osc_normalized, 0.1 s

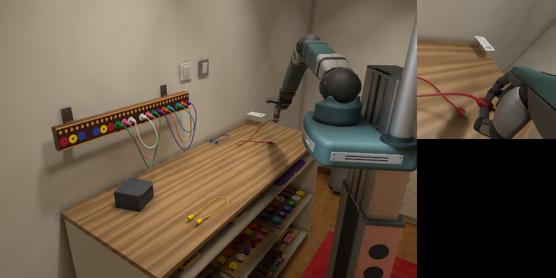R 179 -706 952, 14 -2 -99, -4 -100 2, 2, tips 18 34 106, 19 59 108, 7 44 64. Base. Camera 343 984 1506, 12 -92 -37, -99 -13 0

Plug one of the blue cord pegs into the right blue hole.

[0.003, -0.006, 0.180, 0.000, 0.000, 0.000, 1.00, 0.000, 0.000, 0.000, 0.000, 0.000, 0.000, 0.000, 0.000, 0.000, 0.000, 0.000, 0.000]
